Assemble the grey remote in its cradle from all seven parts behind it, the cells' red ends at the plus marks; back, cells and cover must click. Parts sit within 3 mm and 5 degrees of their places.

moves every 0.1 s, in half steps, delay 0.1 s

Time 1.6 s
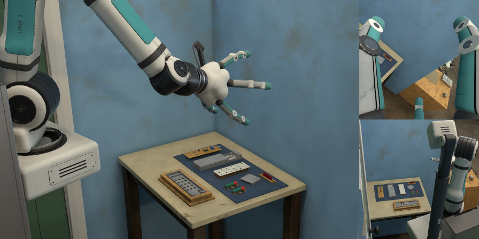C521 R533606580566536566557534425159t500410647i585472647m553573647r447573647l415472647e423508542

hold
Ri502499499l498499499
R499498498i510497495l490497495
Ri519494490l481494490
Ri518494489l482494489
R500500500i517495487l483495487
Ri509497492l491497492
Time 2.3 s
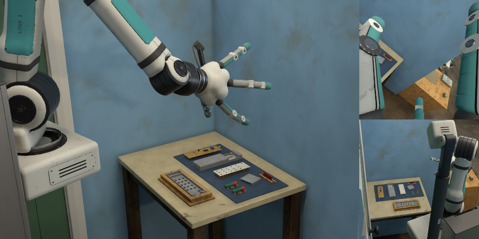C521 R533606580566536566557534425159t500410647i604466637m553573647r447573647l396466637e423508542

Ri509497492l491497492
hold
Ri504499496l496499496
R489508512496494501500t500504500m498497500r502497500
R475522532489484504500t500507500m496494500r504494500
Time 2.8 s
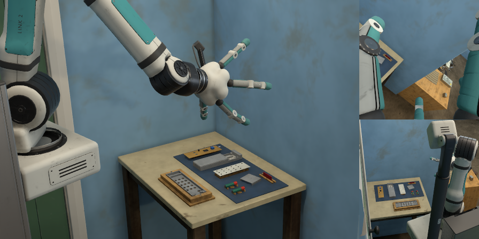C521 R533606580566536566557534425159t500410647i613463629m553573647r447573647l387463629e423508542

R461536547482474508500t500510500m494492500r506492500
R449546555478468510500t500510500m494492500r506492500
R439552557473464507500t500508500m495493500r505493500
R431558557468460506500t500506500m498497500r502497500
R427560552468456505500t500501500m500501500r500501500
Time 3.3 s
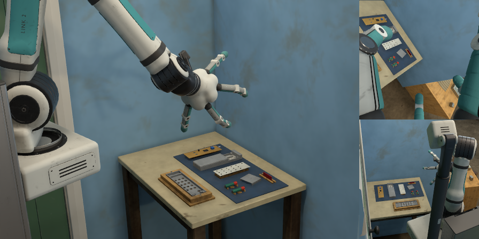C521 R519618594544554572574523437135t500425647i613463629m544561647r456561647l387463629e424508544

R426558544467454503500t500506502i497501503m494491501r506491501l503501503
R429554535465454501500t500497500i500500501m500499500r500499500l500500501
R431550528466456499500t500499499m500499499r500499499
R437548519467456496500t500508499i499500501m496495500r504495500l501500501
R441546514468456492500t500523499i496501503m488484500r512484500l504501503
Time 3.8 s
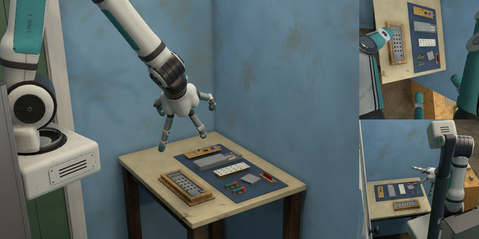C521 R498634604515576563594508468129t500426647i612464630m543558647r457558647l388464630e426508547

R449540511469454489500t500503500i501500499m499499500r501499500l499500499
R455536509469454489500t500490499i502499498m505507499r495507499
R460532507470454487500
R466528505473454484500m504506499r496506499
R471524508475454481500t500498500
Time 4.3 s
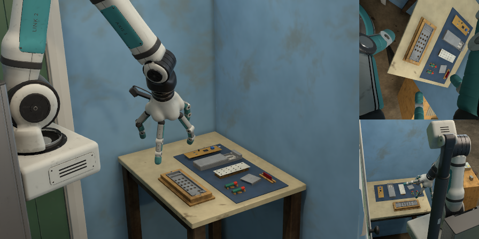C521 R486645606503590544600494506125t500429647i613463629m541557647r459557647l388464630e427509551

R476522510477454481500
R479518513480454479500
R482514517482454479500
R484512520483452476500
R487508525487452475500
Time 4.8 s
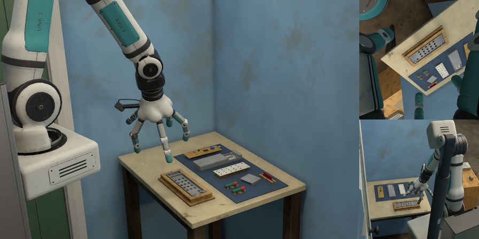C521 R480651610507597525582480554130t500427646i613463629m543559646r457559646l387464629e427509555

R487504530490452476500
R486502532491454480500
R486502532494458481500
R485502530497464484500
R488500521499476490500
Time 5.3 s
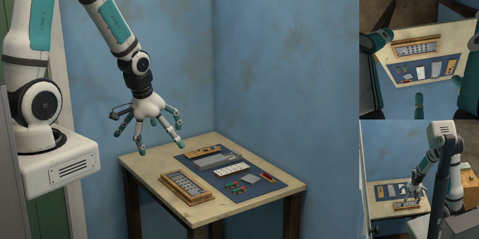C521 R476653619517596522546472584130t500427646i613463629m543559646r457559646l387464629e426510560

hold
hold
R501498497
hold
hold
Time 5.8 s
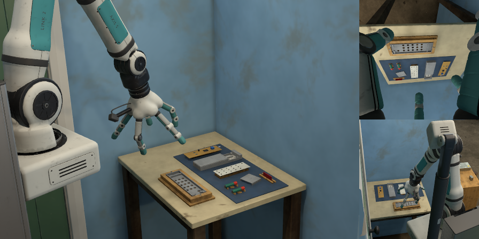C521 R475653621519596523539472588130t500427646i613463629m543559646r457559646l387464629e426510561

R501496496
hold
R501498496
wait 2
R501500497
R501510497e500512500
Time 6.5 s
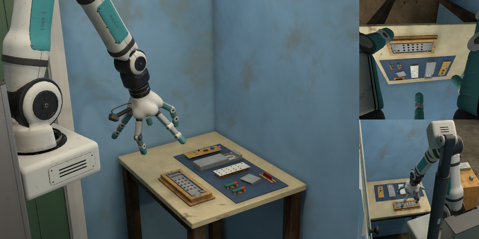C521 R475652621518596523539472588130t500427646i613463629m543559646r457559646l387464629e426510560

R499524498e497528499
R499534498e497536499
R499530498e497534499
R501518497e499520498
hold
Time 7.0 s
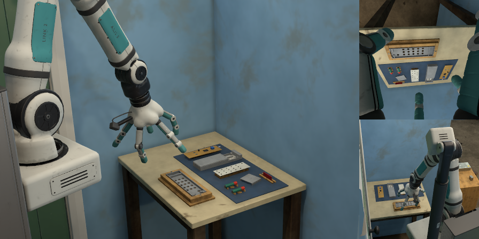C521 R475660621518596523539472588130t500427646i613463629m543559646r457559646l387464629e426517561

hold
hold
hold
R525532511496484495500t500504500m498498500r502498500
R553560526494466487500t500508500m496495500r504495500
R579560541491460486500t500510500m495492500r505492500
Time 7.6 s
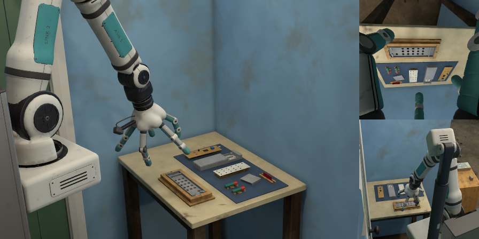C521 R479664623519596523531472591127t500429647i613463629m542558646r458558646l387464629e428519563

R592540547493460485500t500509500m494491500r506491500
R597520549493462485500t500506500m494491500r506491500
R601504550493464485500t500504500m493491500r507491500
R602496552493464485500t500505500m493491500r507491500
R602498552493464485500t500506500m493491500r507491500
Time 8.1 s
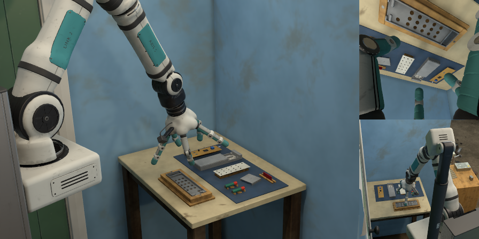C521 R504672637523595523493478597098t500441647i613463629m533545646r467545646l387464629e446530578

R600510551492464484500t500507500m493491500r507491500
R597524549490462484500t500509500m493490500r507490500
R584544543490462484500t500510500m493491500r507490500
R567556534491464486500t500511500m497496500r503496500
R536538518495476491500t500511500m498496500r502497500
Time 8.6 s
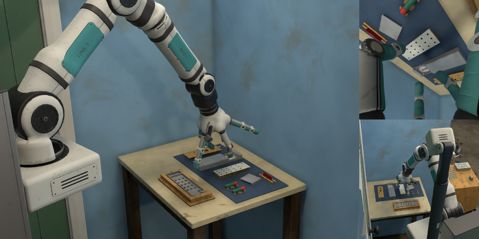C521 R528678650527593524460488591069t500452647i613463629m523532646r477532646l387464629e460544588

R511512502t500503499m498497499r502497499
Rt500513495i498501502m491487495r509487495l504501503
Rt500502500i500500499m499499500r500499500l500499500
Rt500503500i500501500m499499500r501499500l500499500
Rt500511496i496501503m495493497r505493497l503501503
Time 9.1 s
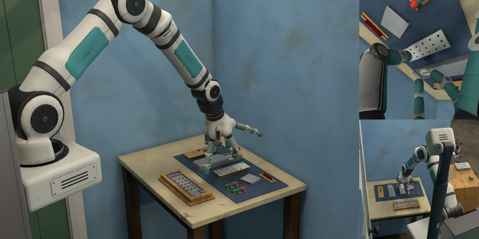C521 R533683652528593524450492586048t500466645i611464630m518524645r482525645l388464630e464550590

R497498499t500499501i501500499m503504501r498503501l499500499
R497498499r496505502
Ri503499498m505507503
hold
hold
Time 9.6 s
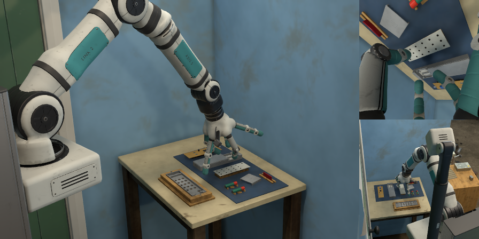C521 R532683652528593524450492586054t500465646i613463629m521528646r480528646l387463629e464550590

R506512504491500510500
R511524509482500521500
R514530510479500526500
R513530508479500526500
R510530505479500524500
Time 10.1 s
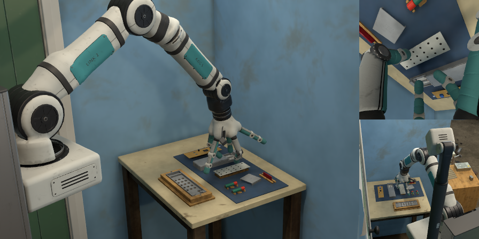C521 R534688654513598512451496587055t500464646i613463629m521529647r479528646l387463629e468558594

R506528504480500522500
R503524501488500515500
R499520498
R499518496500500500500
R499518498
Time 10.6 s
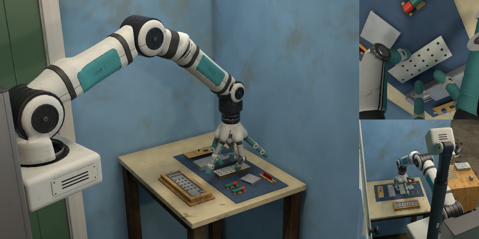C521 R535696655500600500452500587055t500464646i613463629m521529647r479528646l387463629e473573599

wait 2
R499498498
hold
Rt500501500m499499500r501499500
Rt500504500m497496500r503497500
Rt500508500r505494500
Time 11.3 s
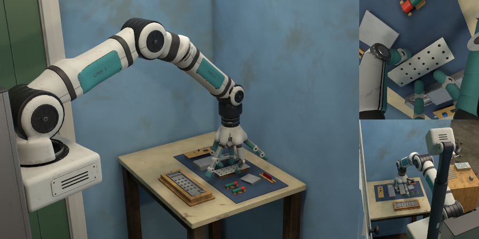C521 R535698655500600500452500587055t500464646i613463629m521528647r479528646l387463629e473575599

Rt500504500m497496500r503497500
Rt500504500m497496500r503496500
Rt500499500m497496500r499500500
Rt500502499m499498499r501498499l501500501
Rt500506498i498501502m498497498r502496498l504501504
Ri496501504l506502505
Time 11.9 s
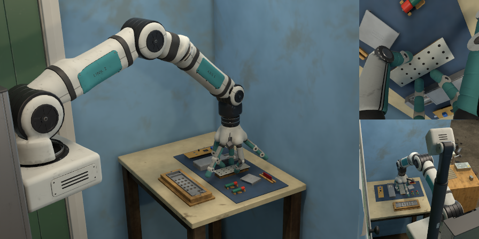C521 R535698655500600500452500587044t500469647i613463629m517524647r483524647l387463629e473575599

Ri495502505m499497499
Ri495501504m499497499l504502503
Rt500503499i496501503m498497499r502497499l506502505
Rt500503499i497501502m498497499r502497499l506502504
R499498496t500503499i495502504m498496499r503496499l506502504
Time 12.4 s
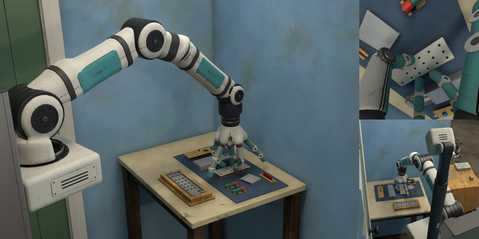C521 R535697655500600500452500587036t500475645i606466635m515521646r485522645l396466636e473575599

R499488496t500504499i494502504l506502504
R499474496502502499500t500505498i494502504m497496498r503495498l507502504
R499462496506510494500i494502504l507502504
R496458495513520487500i493502504l506502503
R491458492520528483500i494502504l505502503
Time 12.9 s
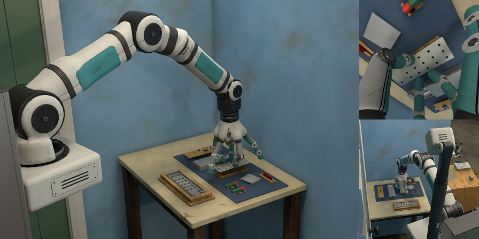C521 R535692655504600503456499590034t500475645i598468641m514520645r486520645l406469642e472570598

R483462489525534481500i495501503
R477466482531540479500i497501502l503501501
R471468476532544481500
R460476469527548493500
R452486465521552506500
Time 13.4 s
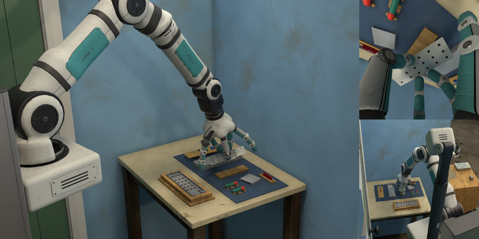C521 R531684652524595521485482597033t500476645i592470644m514520645r486520645l411471645e464550591

R444494460515554514500
R439498457514554516500
R436500454514554516500
R438500454512554517500
R443506458504552524500
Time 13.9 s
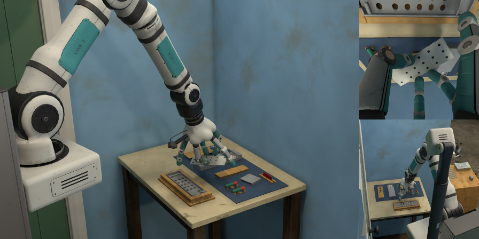C521 R516682641526594524536468588033t500476645i592470645m513520645r486520645l411471645e457540586

R450512464493550530500
R456520470486546532500
R463526472481544532500
R469528477482542527500
R477526482484536522500
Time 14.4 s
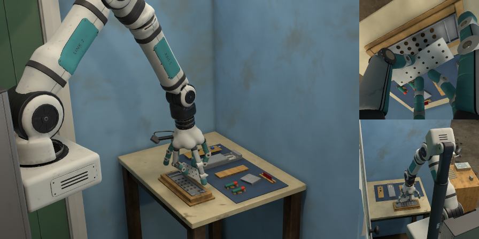C521 R502687631507600506580491559033t500476645i592470645m513520645r486520645l411471645e456540586

R485516488491522511500
hold
hold
hold
R502508499501498502500
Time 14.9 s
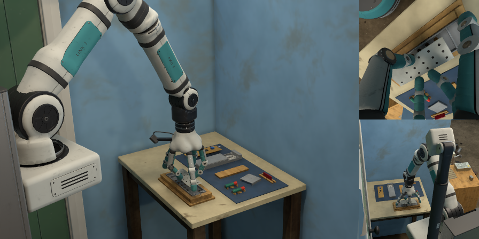C521 R499690629500600500588500548033t500475645i592470645m513520645r486520645l411471645e458543589

R502518499
R502522499500498500500
R501518497
R499510498
hold
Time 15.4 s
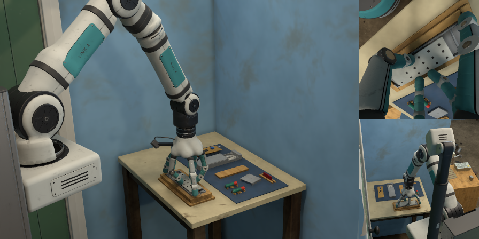C521 R499695630500600500587500549033t500475645i592470645m513520645r486520645l411471645e460546591

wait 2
Rt500503498i503499498m500498499r501498499l498499499
Rt500498500i510497494m503502500r498502500l491497495
Rt500492501i518494487m506507501r494507501l482494490
Rt500490502i516495488m507508502r493508502l484495490
Rr495507501l488496491
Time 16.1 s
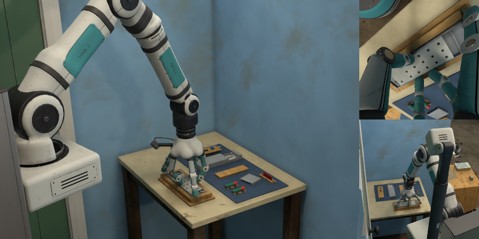C521 R499695630500600500587500549036t500474645i598468641m515521645r485521645l406469642e460547591

Ri506498495l495498495
Rl492497492
Rt500499500
R501488497
R501468497502498499500l496499496
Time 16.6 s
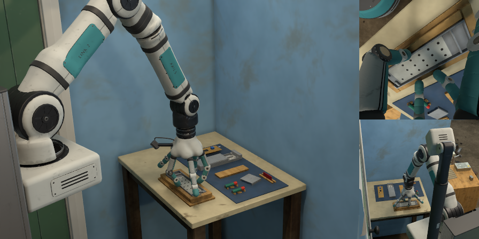C521 R499695630500600500587500549055t500465647i613463629m521528647r479529646l391464633e460547591

R500458500504490494500l496499496
R499460503511478488500
R501468510515466482500l496499496
R505470520517460475500
R506474532516458473500
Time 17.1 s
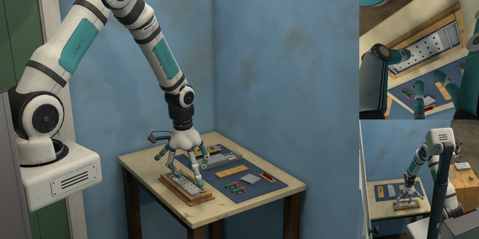C521 R500687631507599508578489562055t500464647i613463629m521528647r479529646l391464632e455539586

R510478543514456474500
R515484556511452475500
R517492570503448478500
R521498581496446482500
R524498589493446485500
